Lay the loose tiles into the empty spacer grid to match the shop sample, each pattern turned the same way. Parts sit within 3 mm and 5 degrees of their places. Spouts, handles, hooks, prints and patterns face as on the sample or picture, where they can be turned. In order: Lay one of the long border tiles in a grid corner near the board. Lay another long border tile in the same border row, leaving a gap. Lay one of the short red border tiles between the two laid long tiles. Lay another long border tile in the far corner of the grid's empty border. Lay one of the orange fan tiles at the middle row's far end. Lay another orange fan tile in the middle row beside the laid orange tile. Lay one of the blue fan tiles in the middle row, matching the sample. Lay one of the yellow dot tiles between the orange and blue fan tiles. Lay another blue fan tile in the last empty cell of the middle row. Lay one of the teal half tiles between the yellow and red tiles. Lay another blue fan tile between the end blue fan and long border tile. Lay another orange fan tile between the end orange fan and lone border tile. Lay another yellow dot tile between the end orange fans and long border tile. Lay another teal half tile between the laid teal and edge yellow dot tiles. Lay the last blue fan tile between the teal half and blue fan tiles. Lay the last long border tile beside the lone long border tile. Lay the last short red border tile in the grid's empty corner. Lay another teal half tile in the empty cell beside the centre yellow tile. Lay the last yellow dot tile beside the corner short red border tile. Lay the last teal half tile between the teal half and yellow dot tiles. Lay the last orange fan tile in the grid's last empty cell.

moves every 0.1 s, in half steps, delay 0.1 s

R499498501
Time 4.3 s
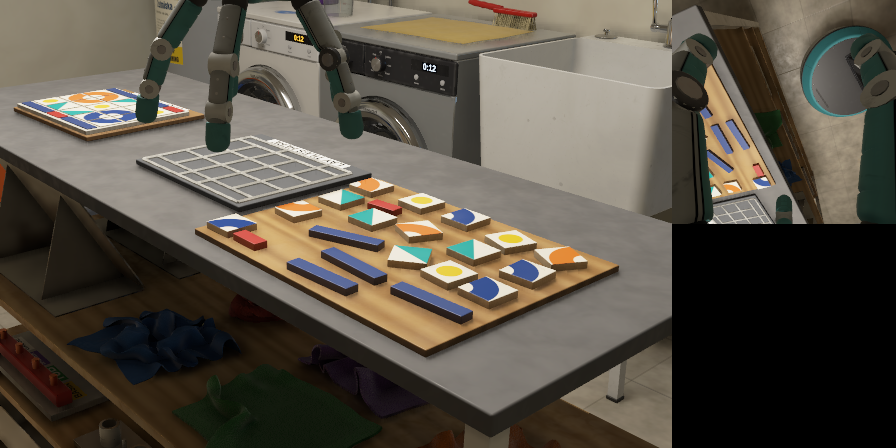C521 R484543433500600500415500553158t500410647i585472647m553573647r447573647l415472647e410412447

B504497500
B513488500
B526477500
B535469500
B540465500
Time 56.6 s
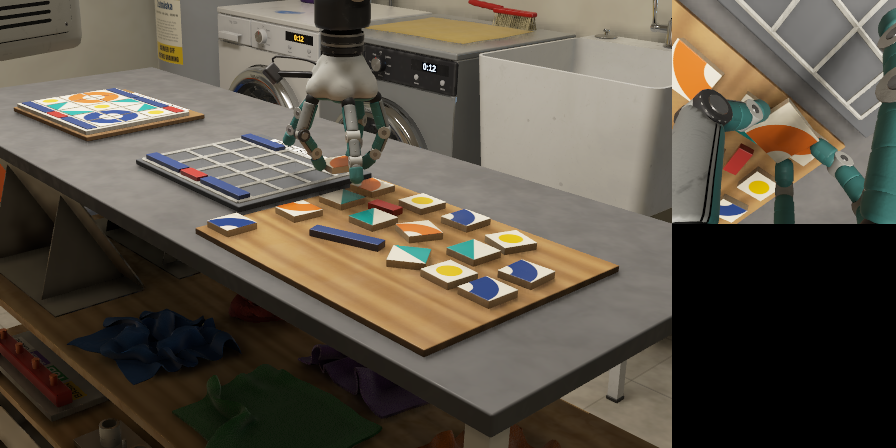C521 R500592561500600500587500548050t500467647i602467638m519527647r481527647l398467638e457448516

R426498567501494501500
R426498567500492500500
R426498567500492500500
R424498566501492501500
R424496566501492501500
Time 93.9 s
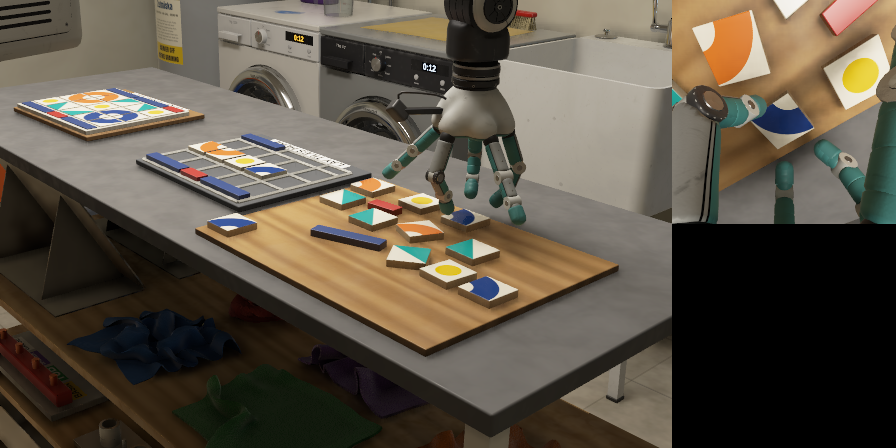C521 R543598531500600501576500564058t500463647i612463630m522530646r479530646l387463629e478463499

R500522500t500503499m499499500r500499500
R497512497t500506499m497496500r502496500
R497504497t500506500
Rm497496500r503496500
R497502500t500499500m500499500r500499500
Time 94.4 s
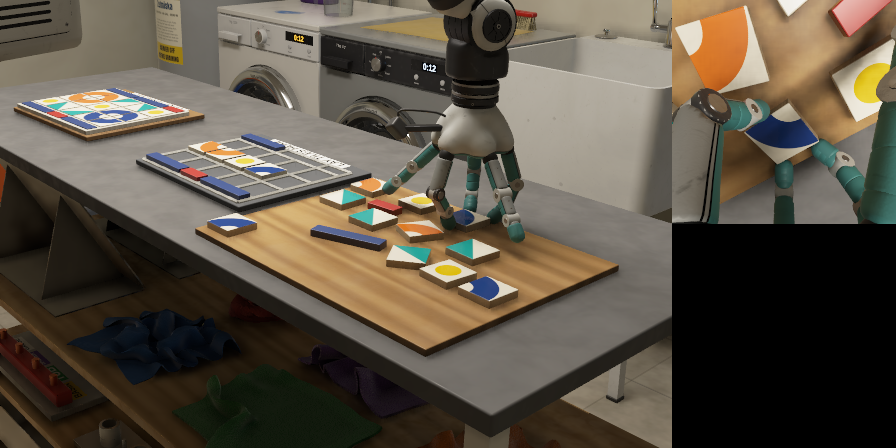C521 R544603531500600501576499564052t500467647i612463630m520528647r480528647l387463629e479467500

Rt500503499i499501501m498497499r502498499l502501501
Ri497501503r501498499l504501503
R497500500t500504499i496502503r502498499l504501504
R499490499i496501503r501498499l505502504
R496478499i497501503m499497499l505502504
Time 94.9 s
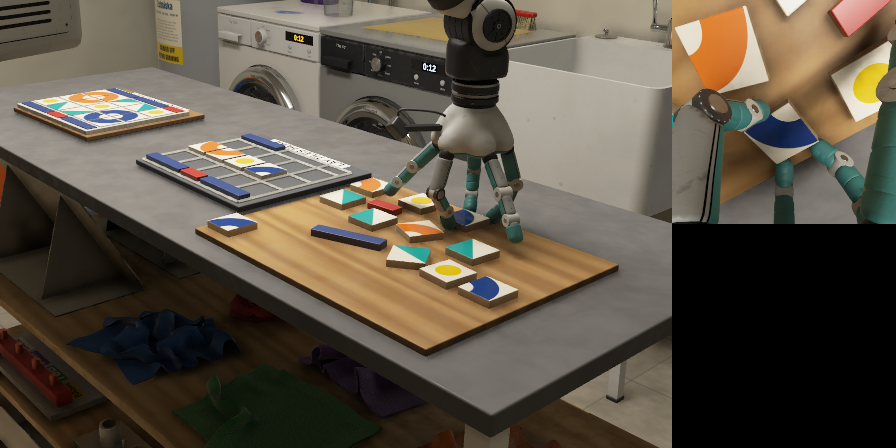C521 R544603531500600501576500564050t500467647i609465633m519527647r481527646l390464632e479467500

R491468503t500504499i494502504l505502504
R483466508l505501503
R473470515i497501503l504501503
R463474519i498501501
R453480526
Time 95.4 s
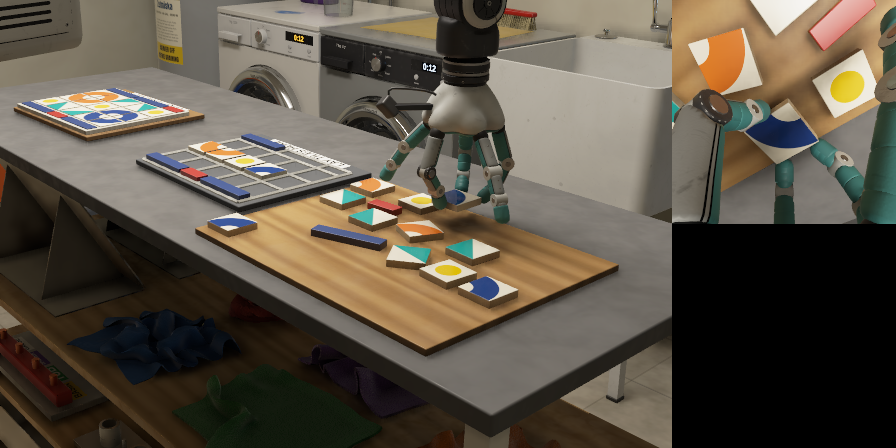C521 R540596534500600501576499564050t500467647i604466637m519527647r481527646l398467637e476461500

R442484535i502499498
R430488540
R423492545
R420494547
R420496547
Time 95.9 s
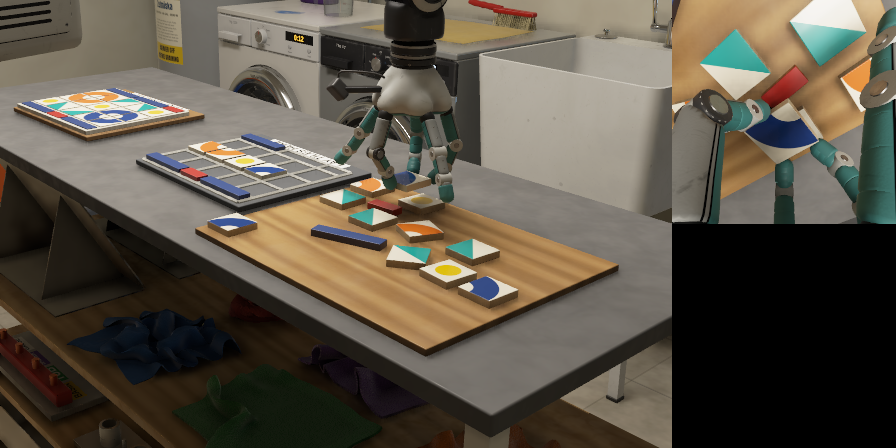C521 R523593544501600501576499564050t500467647i603466638m519527647r481527646l398467638e469453506

R419498546
R420498547
R420500547
R422500546
R425502543m499496499r500497500
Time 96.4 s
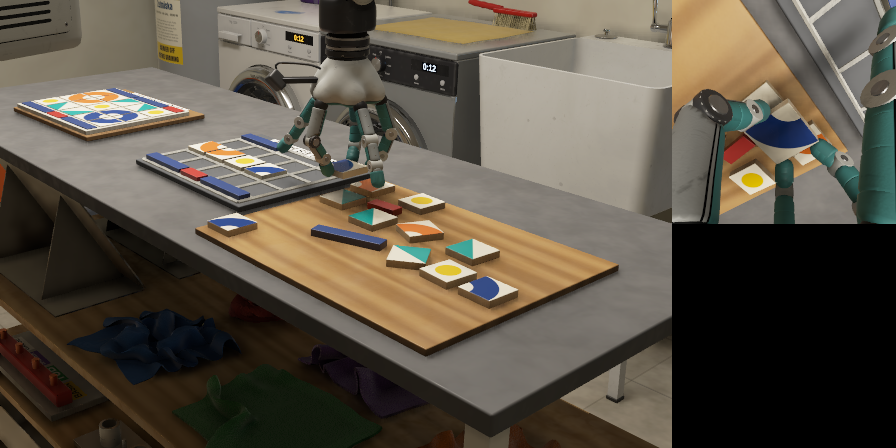C521 R502593557501600500576499564050t500467647i603466638m519527647r481527646l398467638e459448515

R429504542
R439508535
R450508529
R462508521
R470508515
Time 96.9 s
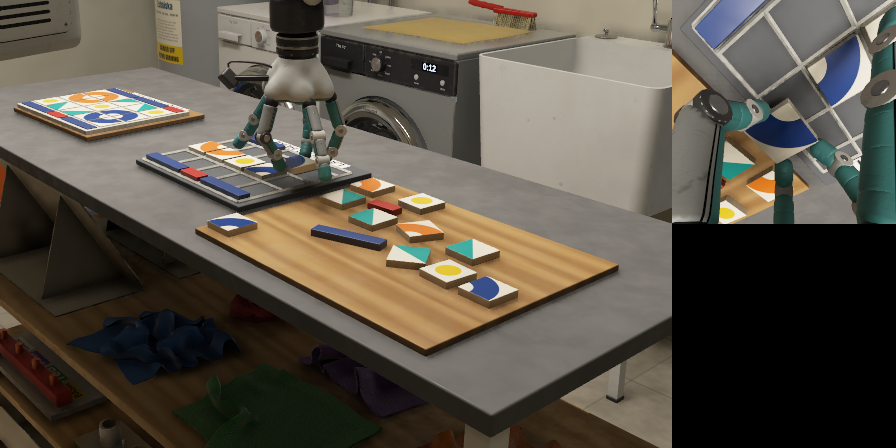C521 R485595567501600500576499564050t500467647i603466638m519527647r480527647l398467638e450447522

R483506508
R491502503
R497500500
hold
hold
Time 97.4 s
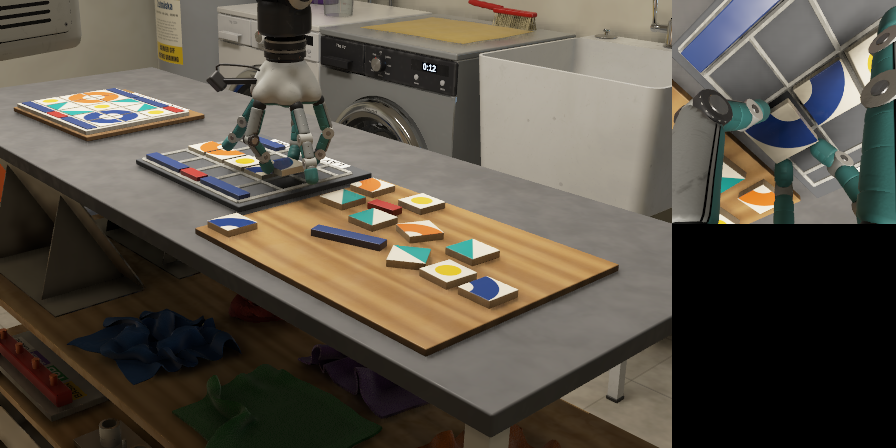C521 R482596569500600501576499564050t500467647i603466638m519527647r480527647l398467638e448448524

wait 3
R503498497
hold
R501498496
Rt500504498m500497499
hold
hold
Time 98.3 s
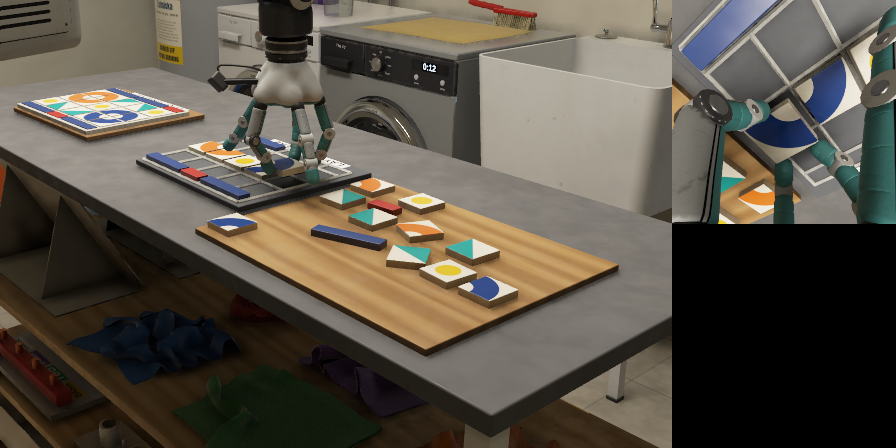C521 R482596569500600501576499564050t500467647i603466638m519527647r480527647l398467638e449448524

R499506499
R500516500500498500500t500503499i503499498r500498499
R501520499t500501500i501500499m500499500r500499500
R500516497t500499500i501500500m500501500r500501500
R500508497i499500501m501501500r499501500
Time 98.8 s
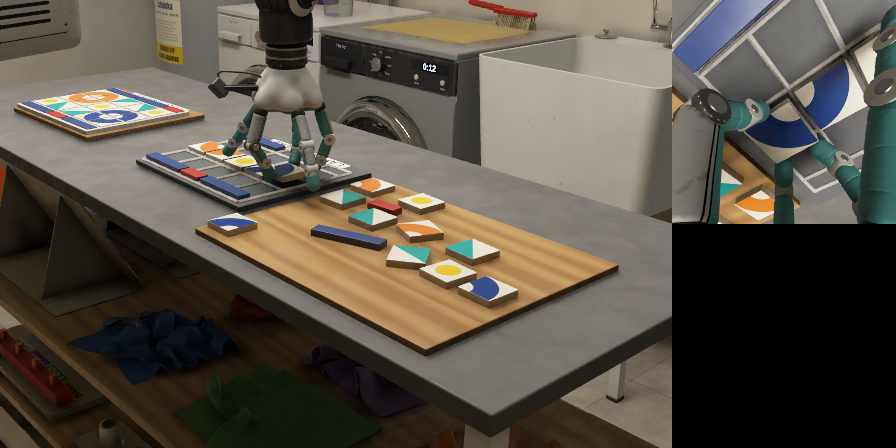C521 R482599569500600500576500565050t500467647i604466637m520527647r480527647l398467638e449450525

R499502499t500499500m501501500r499501500
Rt500499500m501501500r499501500
R500500497t500498500i503499497m502502500r498502500l495499497
Rt500498500i506498495l492498494
Ri508498494l492497493
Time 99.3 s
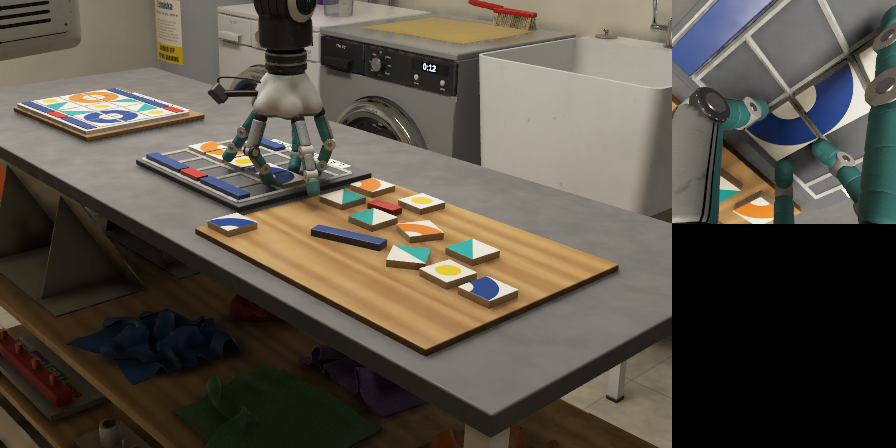C521 R482601569500600501576499565054t500465647i603466637m521528647r479529647l397467637e450451526

R500496497t500499500i507498494r500501500l494498494
R500484497
R501472496l497499497
R510470487
R520478475i502500498l499500500
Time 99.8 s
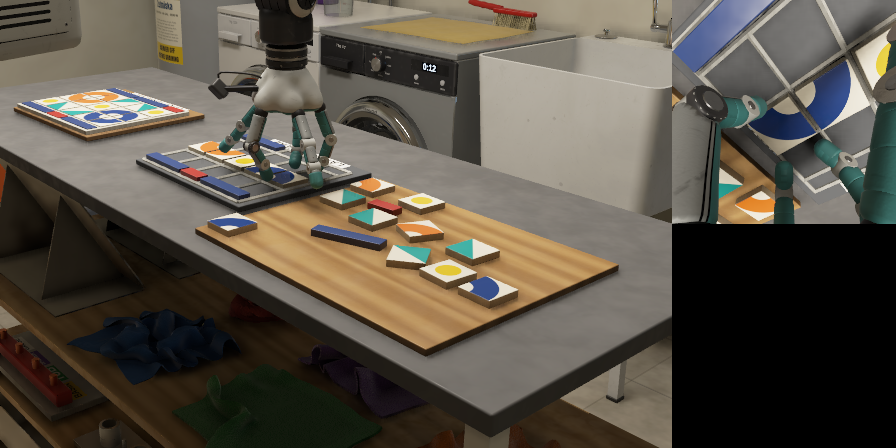C521 R482598569500600501576499565058t500463647i611464631m522530647r478530647l389464630e449449525

R536482459
R550484442500502500500l499500500
R564486428i503499497
R574490419
R576494414
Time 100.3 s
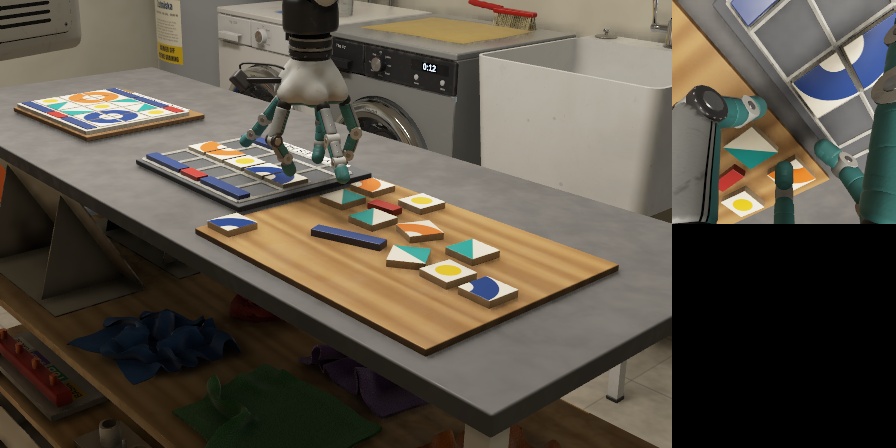C521 R493593557500600501576499564058t500463647i610464632m522530647r478530647l387464629e454445517

R574496413
R576496414500502500500
R576498414
R576500414
R576502414
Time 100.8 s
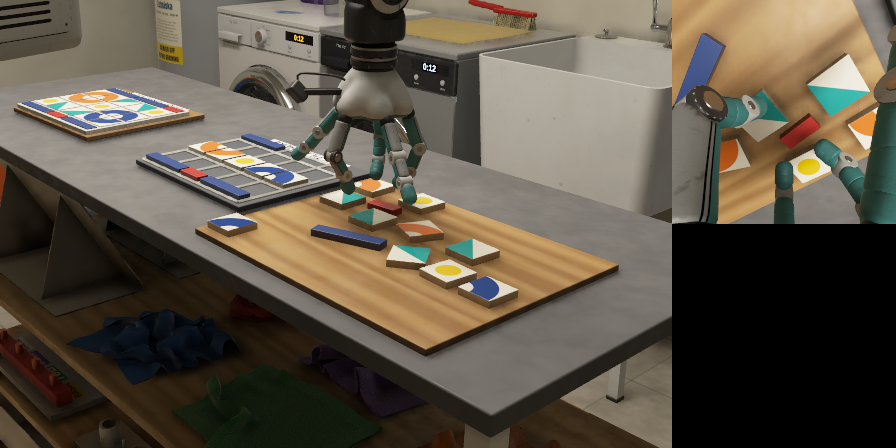C521 R514593535500600501577499564058t500463647i612464630m522530647r478530647l388464630e466445503

R576502414
R574504416499502499500
R569506424
R560508433
R547508445
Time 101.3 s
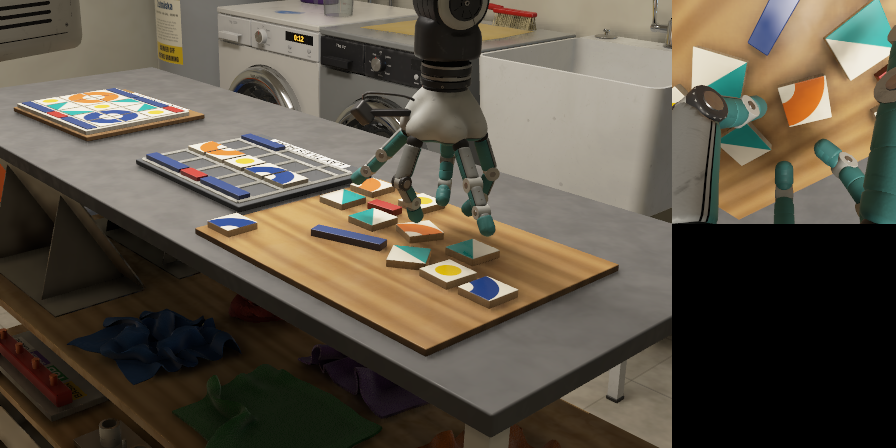C521 R534594513500600501577500563058t500463647i612464630m522530647r478530647l388464630e475451490

R534506458
R520504475
R509502489
R501500496
hold
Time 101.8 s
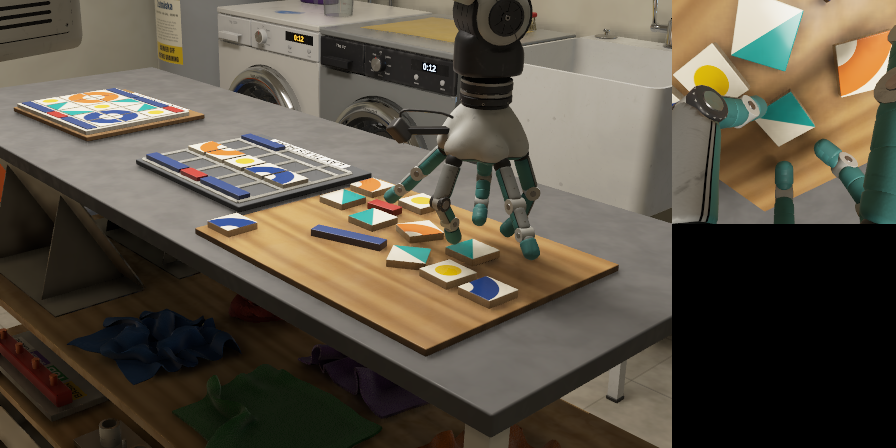C521 R543596503500600501577500563058t500463647i612464630m522530647r478530647l388464630e479455485

hold
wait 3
R496498501
R494498503
hold
hold
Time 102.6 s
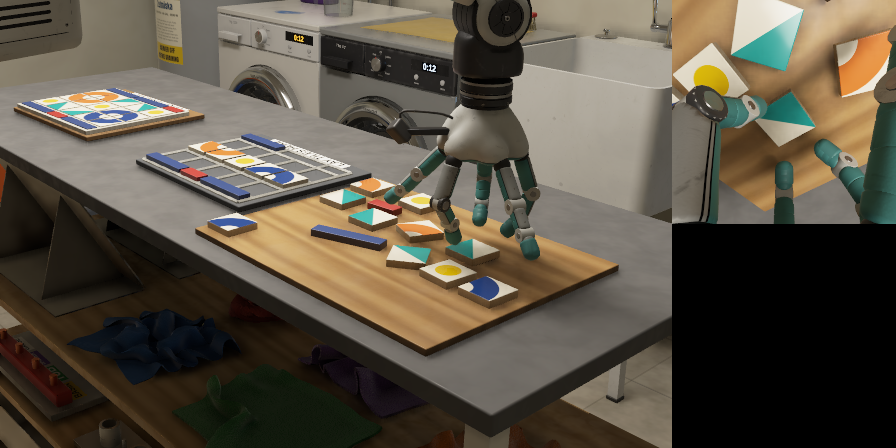C521 R542596504500600501577499563058t500463647i612464630m522530647r478530647l388464630e479455485

hold
R499512499500504500500
R499526499500506500500
R497530500
R499522501t500502500i501499499m499499500r501498500
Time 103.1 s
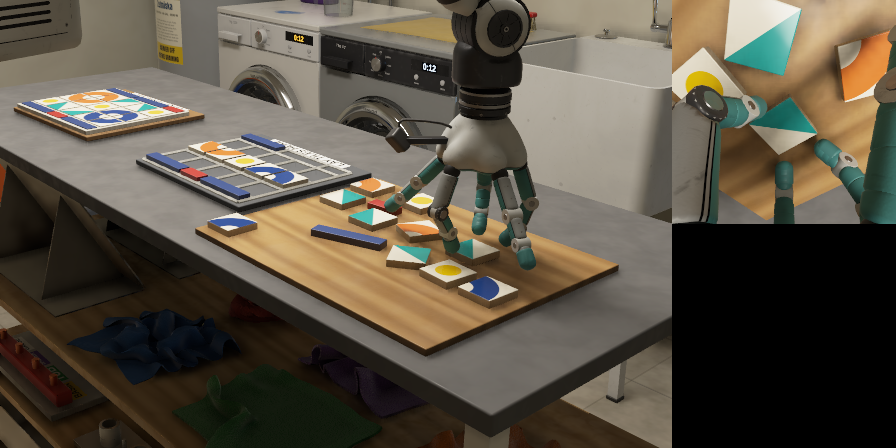C521 R542600504500600501579500561058t500463647i612464630m522530647r478530647l388464630e480457485

R500512500t500505500m497496500r503495500
R499506499t500505500
Rt500505500i501500499m497496500r503496500
Rt500501499m499499499r501499499
Rt500504498i499501501m498497498r502497498l501500501
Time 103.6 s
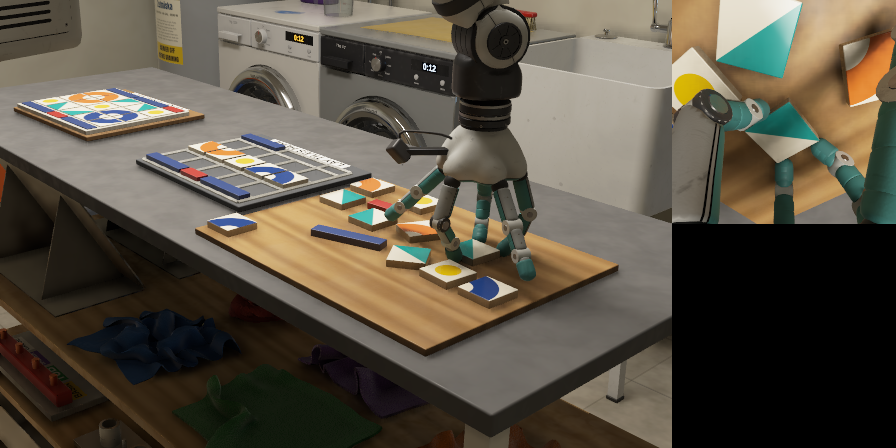C521 R543602504500600501579499561051t500467647i612463630m520527647r480527647l388464630e481460486

Ri497501502l503501503
R496500499i497501503m498497499r502497499l504501503
Ri498501502l504501503
hold
Rl505501504
R497490500i499500500l506502504
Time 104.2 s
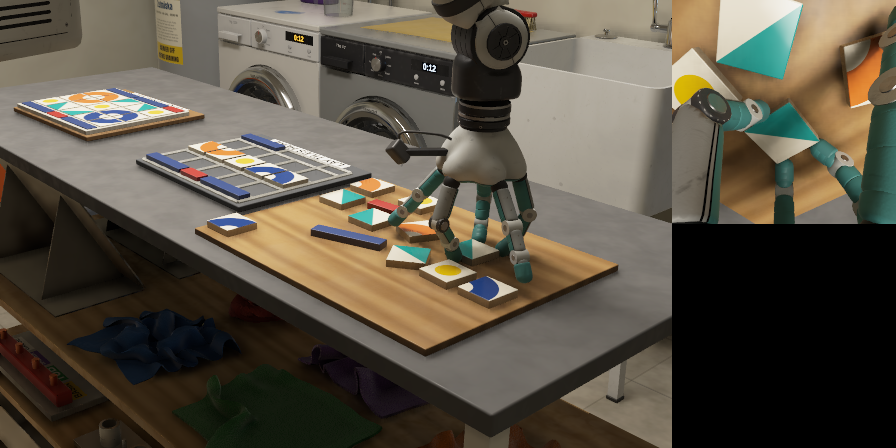C521 R542603504500600500579500561050t500467646i607465635m519527646r481527646l393465634e481460486

R497478500
R491468506500496500500
R483468511500488500500i496501503m499497499
R473470521500480500500
R464474529500474500500
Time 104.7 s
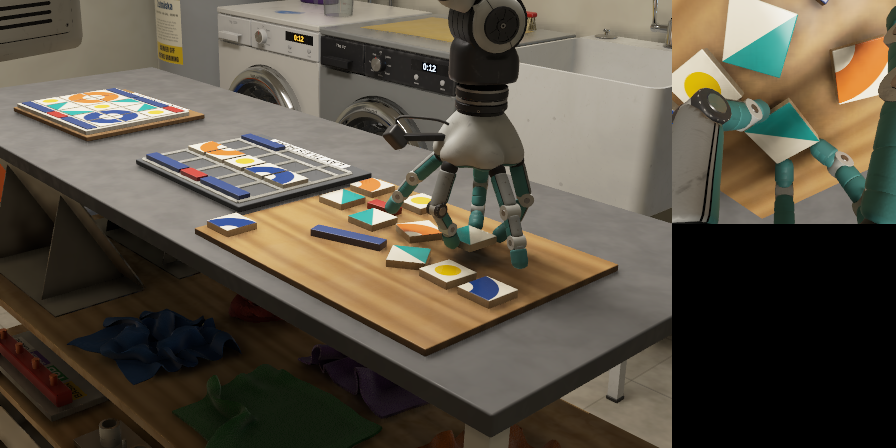C521 R541598505500600501577500564050t500467646i605466635m519527646r481527646l399467638e479456486

R452480539500468500500
R440484550500464500500
R429488559500462500500r500496499
R422490566500462500500
R419494569500462500500
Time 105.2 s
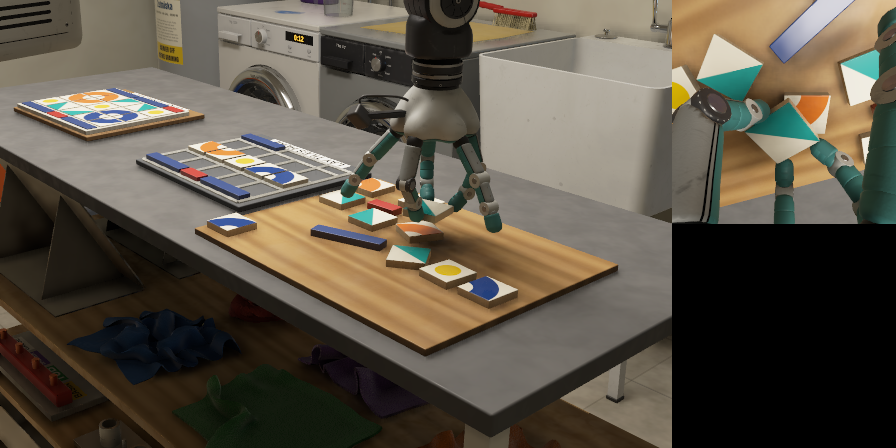C521 R528593517500600500554500584050t500467646i602467638m519527646r481527646l399467638e473448493

R419498569500464500500
R419498569501464501500
R417498567501462501500
R419498569500462500500
R419498569500464500500
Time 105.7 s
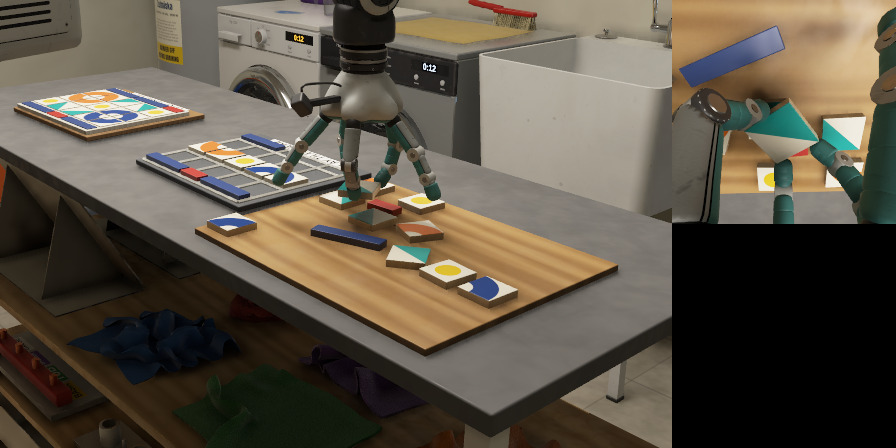C521 R506593535500600500523500597050t500467646i602467638m519527646r480526646l399467638e463443505

R419498569501464501500
R420498567501462501500t500504499m500496499r502497499
R420498567501462501500
R419496569500464500500
R419498569500464500500
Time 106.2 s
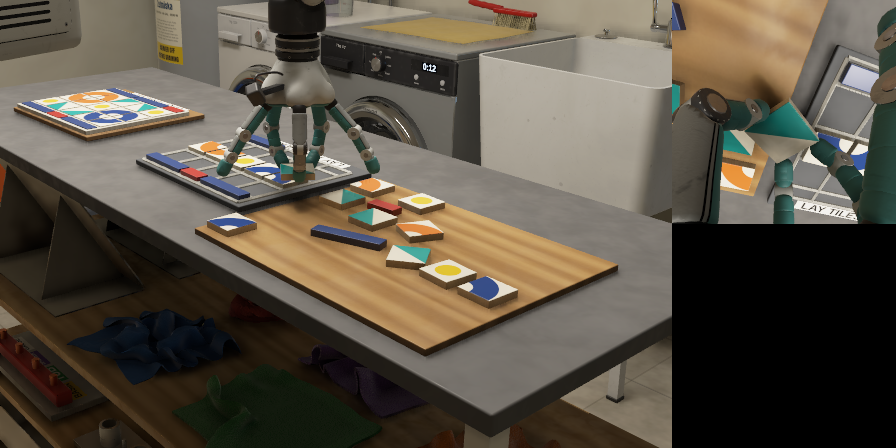C521 R485593554500600500488500599050t500467646i602467638m520526646r481526646l399467638e451441517

R420500567501462501500
R424502563501462501500
R430504560501464501500
R439508552501466501500m499497500r500497500
R447508543501468501500
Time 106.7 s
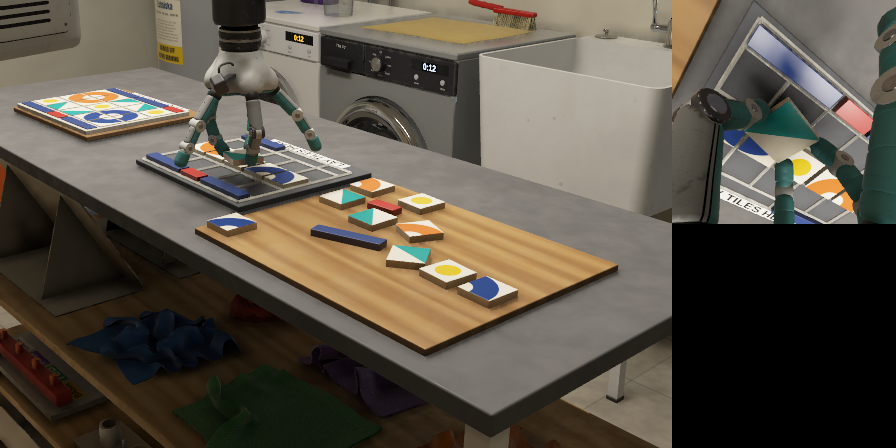C521 R464593572500600500455500589050t500466647i602467638m520526646r481526646l399467638e438443527

R460508531500472500500
R472508522501478499500
R483506514503488500500
R490502507501494501500
hold
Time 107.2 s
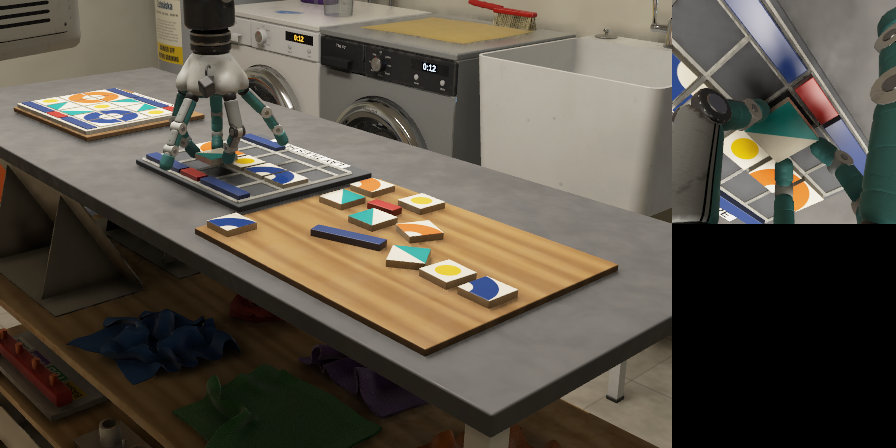C521 R454596581500600500436500577050t500467647i602467638m520526647r481526647l399467638e433446532

hold
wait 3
R503498497
R504498496
hold
hold
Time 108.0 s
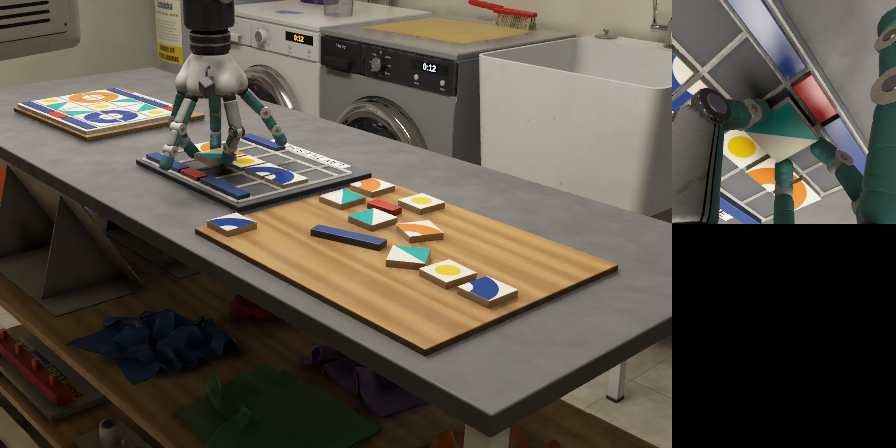C521 R454596581500600500436500577050t500467647i602467638m520526647r481526647l399467638e433446532

hold
R501508499
R501516499t500503499m499498499
R501518499t500501500m500499500r500499500
R500516497t500499500m501500500r500501500
R500510497m501501500
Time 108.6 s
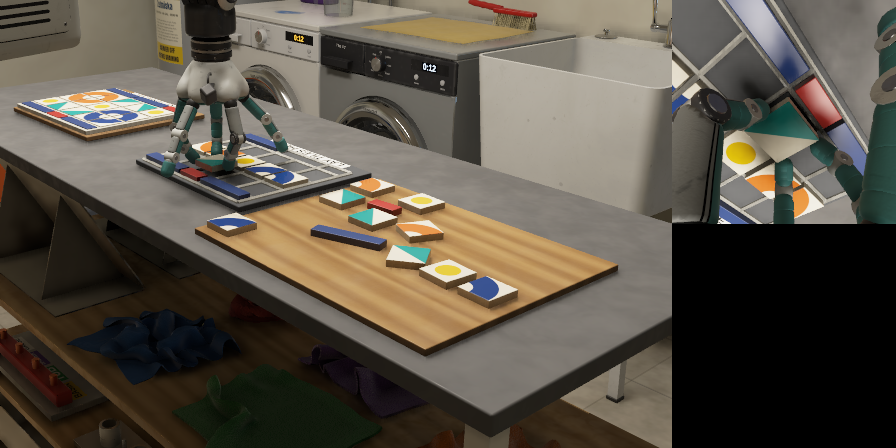C521 R454599581500600500436500577050t500466647i602467638m520526647r481526647l399467638e433448533

Rt500499500r499501500
Rt500499500m501501500r499501500
Rt500497500i504499497m502503500r497503500l496499497
Rt500498500i507498494l493498495
Ri509497493l493498495
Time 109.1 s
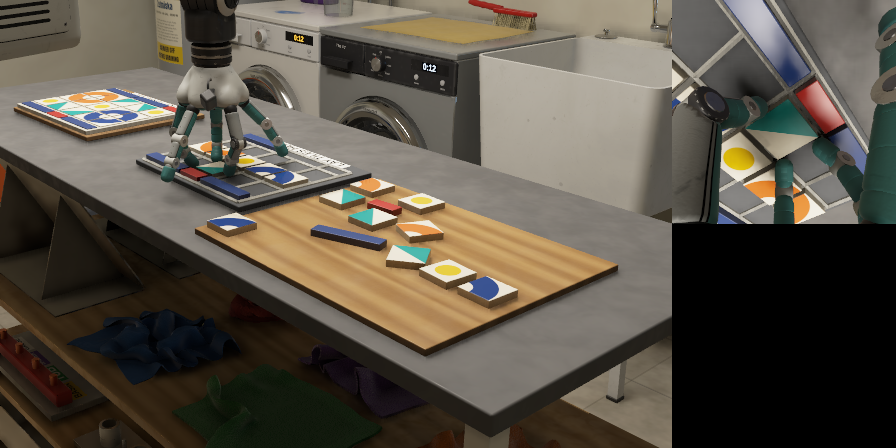C521 R454601581500600500436500577056t500463647i603467637m522528647r479529647l397467637e434450534

Ri506498495l494498496
Rl496499497
R501486499
R503472494500502500500
R510470485500510500500i501500499
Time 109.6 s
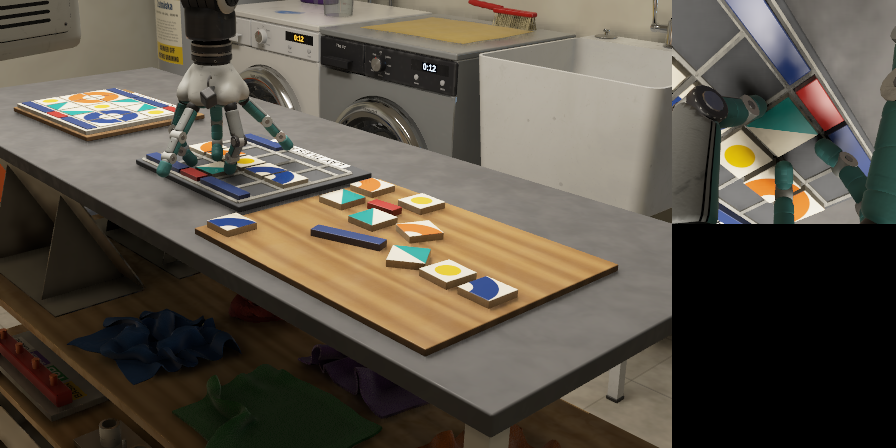C521 R454599581500600500436500577058t500463647i610464631m523530647r478530647l390465631e433449534

R519476473500518500500i502499499m499500500l499499499
R536482456500526500500l498499498
R549484441500530500500i501499499
R562486426500534500500
R569488416500534500500i501500499
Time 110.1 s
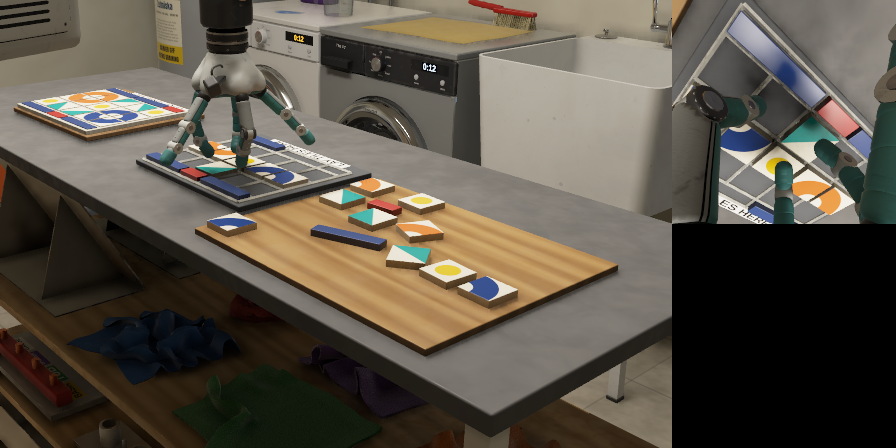C521 R463594571500600500453500588058t500463647i611464631m522530647r478530647l388464630e437443528

R573492409500534500500i502500498
R574496410500534500500
R573498412500534500500
R573498412499534499500i503499497
R572498410499534499500
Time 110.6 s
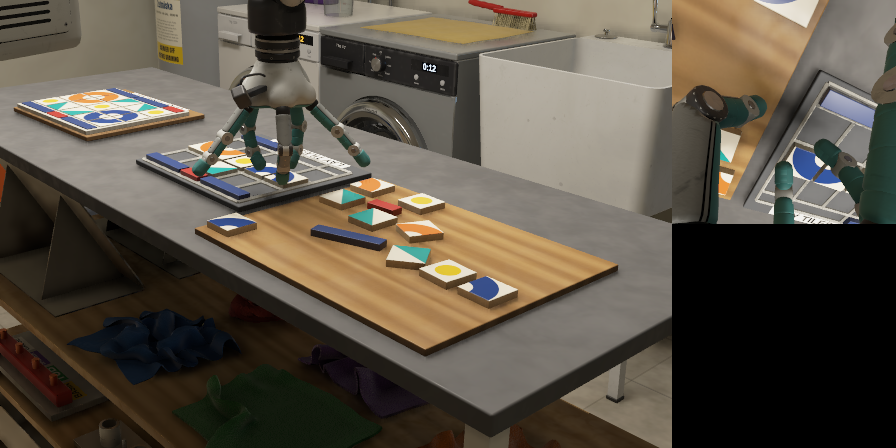C521 R482593548500600501483499599058t500463647i610464632m522530647r478530647l388464629e450439515

R573498412500534500500
R573500412500534500500
R573500412499536499500
R573498412499534499500
R573498412499534499500
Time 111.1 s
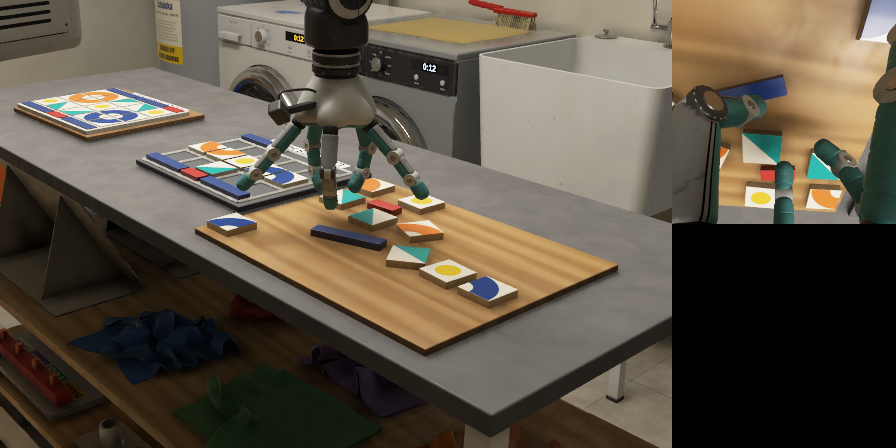C521 R502593525500600501515499599058t500463647i611464631m522530647r478530647l388464629e462439501

R572500410500534500500
R572500410500534500500
R570500412499534499500
R572500413499534499500
R572502413499534499500
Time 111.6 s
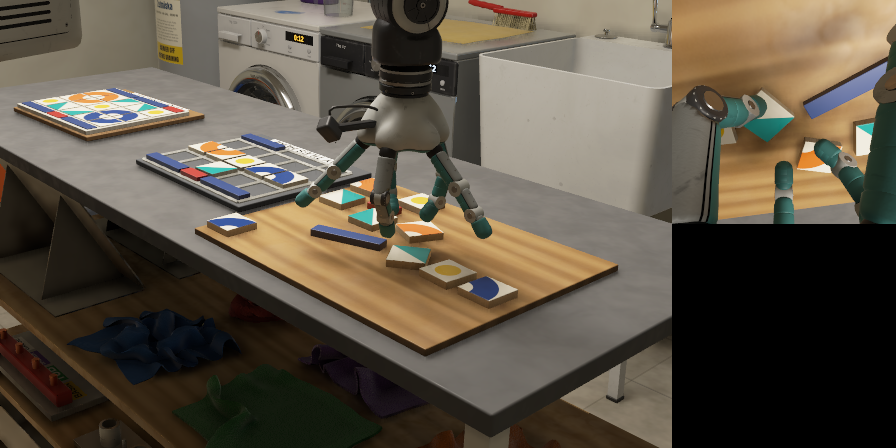C521 R521593501500600501545499589058t500463647i611464631m522530647r478530647l388464629e471442486

R569504413500534500500
R564506420500534500500
R559508428499534499500
R546508444499530499500
R532506458499524499500
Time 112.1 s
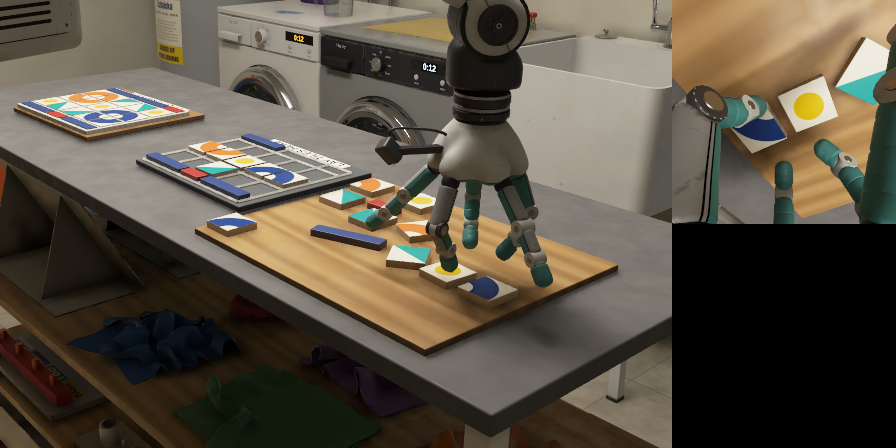C521 R539595480500600501571499571058t500463647i611464631m522530647r478530647l388464629e479449473

R517504475500516500500
R507500487500508500500
R501500496
R499498499
hold
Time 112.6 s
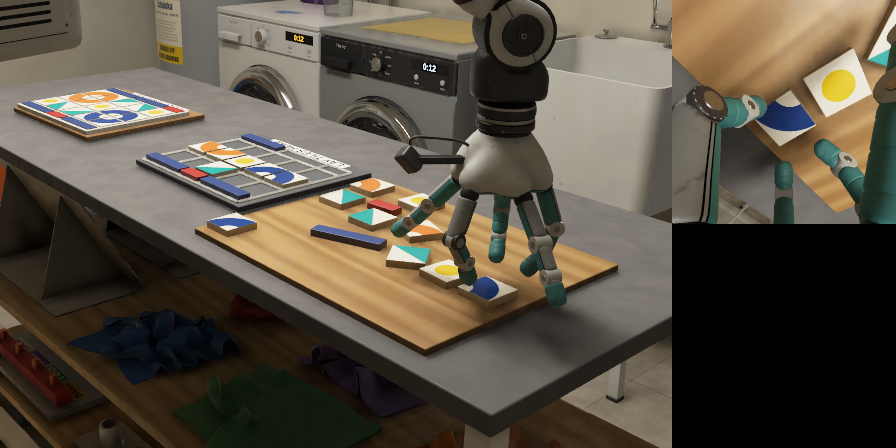C521 R543596475500600501578500563058t500463647i611464631m522530647r478530647l388464629e481453470

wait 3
R494498500
R493498501
hold
R497496500
hold
R497498500
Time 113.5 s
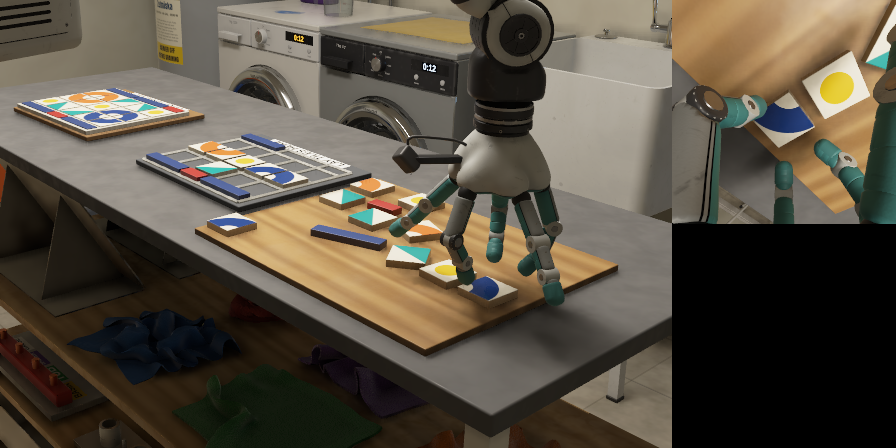C521 R542596476500600501577500563058t500463647i611464631m522530647r478530647l388464629e481452470

R497510500
R499524499
R499528499
R497524500t500502500i501499498m499498500r501499500
R497514500t500505500m497495500r503496500
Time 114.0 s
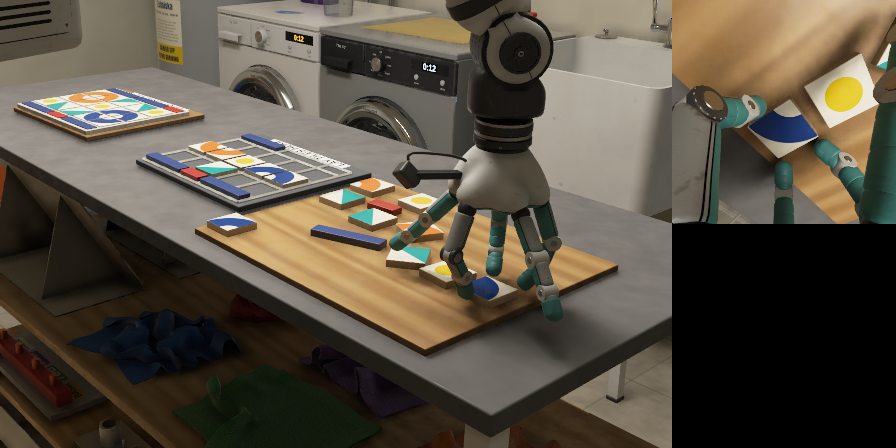C521 R543601476499600501577500563058t500463647i611464631m522530647r478530647l388464629e482456470

R497506500t500506500m496495500r504495500
Rt500506500m496495500
R496502499500502500500t500501500m499499500
Rt500504498i503499497m497496498r502497498l502500501
Ri501500499l505502504
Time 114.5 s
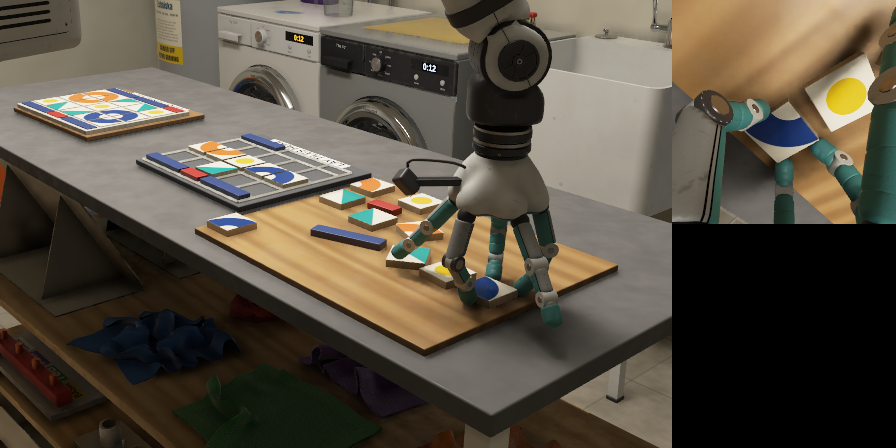C521 R543602476500600501578499563050t500467647i609464633m520527648r481527647l388464629e483457470

Ri500501500l505502504
Ri499501501m498497499l503501503
R496500499l503501502
R496492499m499497499r500498500l503501503
R496480499m499496499l504501503
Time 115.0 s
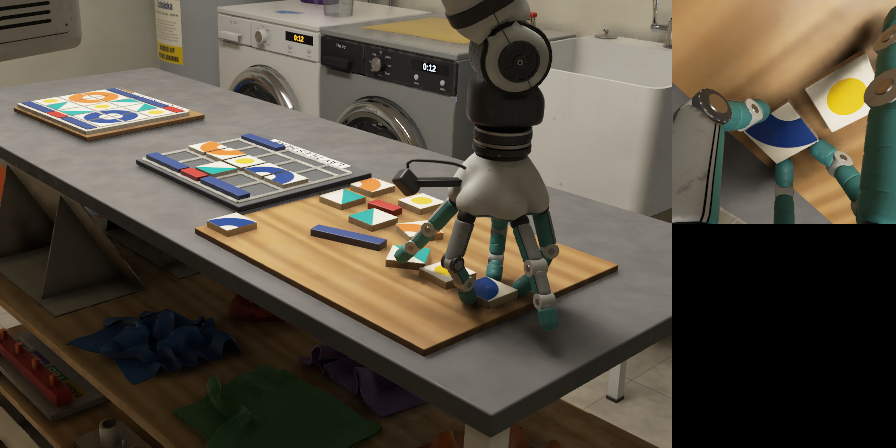C521 R543603476500600501578500563049t500467647i605466636m519526647r481527646l393465634e483457470

R493470504500504500500
R487468513500510500500i502499499r501497499l504501503
R477470522500518500500
R471474531500526500500
R461480543500530500500i499500500
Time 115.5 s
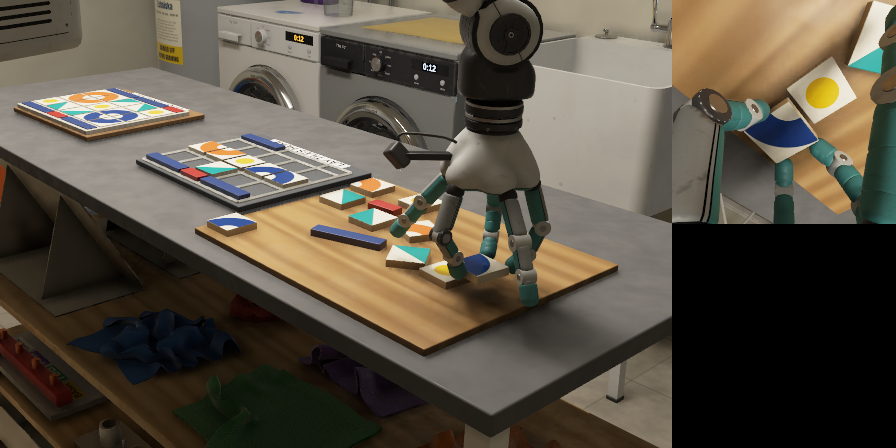C521 R540596479500600501584500555050t500467647i606466635m519526647r481526647l398467638e480451471

R451482553500534500500i497501502m499496499
R443486565500536500500
R437490570500536500500i497501502
R434496573500534500500
R434498573501536501500
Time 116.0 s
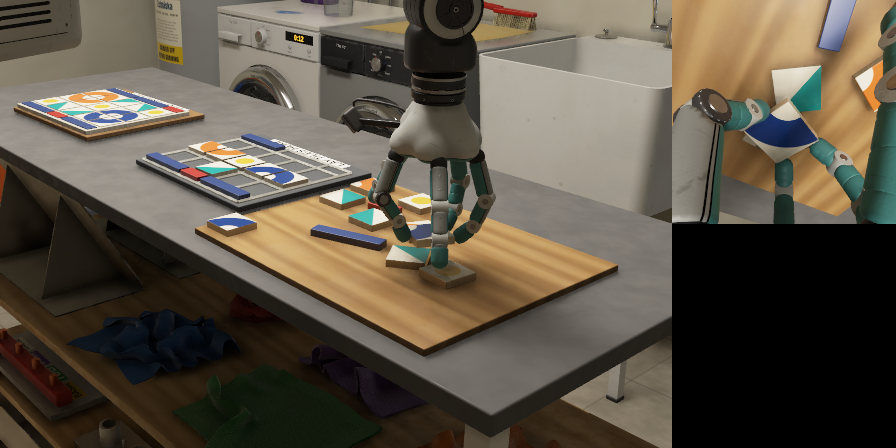C521 R526593495500600500597500526050t500467647i603467637m519526647r481526646l398467638e474444480

R436496574501536501500
R433498574500536500500
R433498574500536500500
R433498574501536501500m500496499r500498500
R436498574501536501500
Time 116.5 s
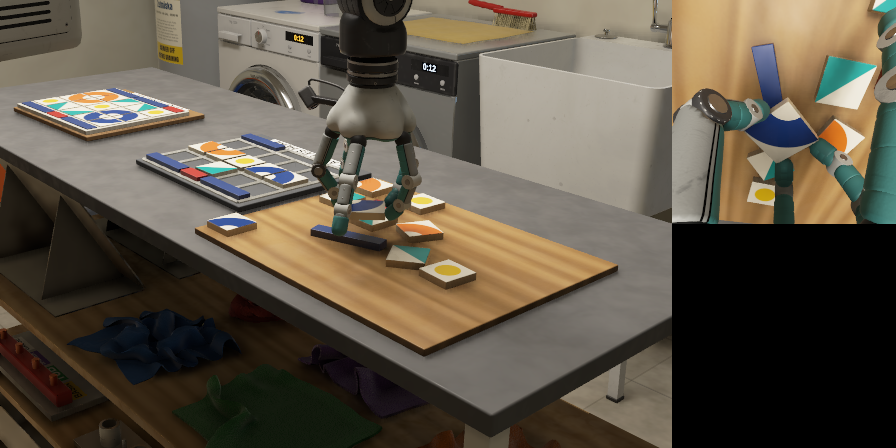C521 R509593515500600500600500493050t500467647i602467638m519526647r481526646l398467638e467440493

R436498574501536501500
R434496576500536500500
R433498574500536500500
R436498574503536500500
R437500573503536500500
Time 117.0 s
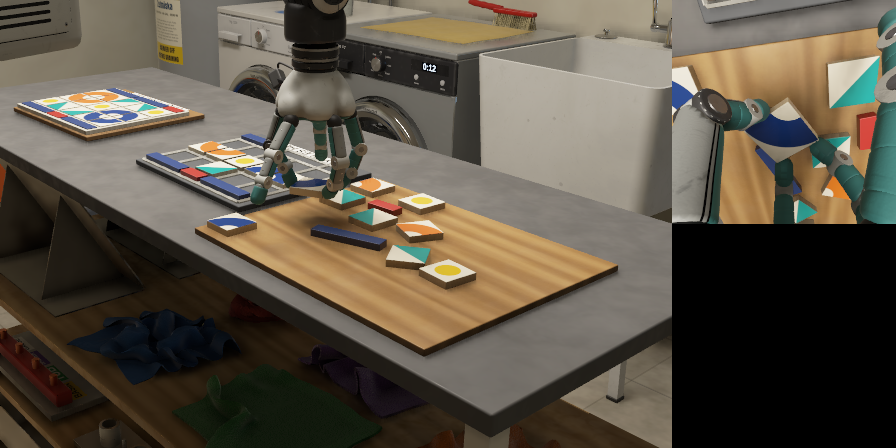C521 R491593536500600500592500460050t500467647i602467638m520526647r481527647l398467638e458438506

R437502570501536501500
R441504566501536501500r499497499
R450506558501534501500
R459508549500532500500
R466510536500526500500
